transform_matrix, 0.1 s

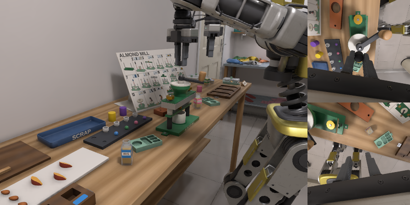R 282 -145 1091, 0 0 -100, 24 -97 0, 34. L 375 37 1074, 0 0 -100, -86 51 1, 21. Base. Camera 231 891 1193, 27 -91 -31, -96 -28 0
right matrix: 0.971 0.238 0.001 0.282 0.238 -0.971 0.001 -0.145 0.001 0.000 -1.000 1.091; gripper: 0.034
left matrix: -0.509 -0.861 -0.005 0.375 -0.861 0.509 0.003 0.037 0.000 0.006 -1.000 1.074; gripper: 0.021
base: 0.000 0.000 0.000

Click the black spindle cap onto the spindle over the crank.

right matrix: 0.971 0.238 0.002 0.282 0.238 -0.971 0.000 -0.145 0.002 0.000 -1.000 1.091
left matrix: -0.509 -0.861 -0.005 0.374 -0.861 0.509 0.003 0.036 0.000 0.005 -1.000 1.068; gripper: 0.000
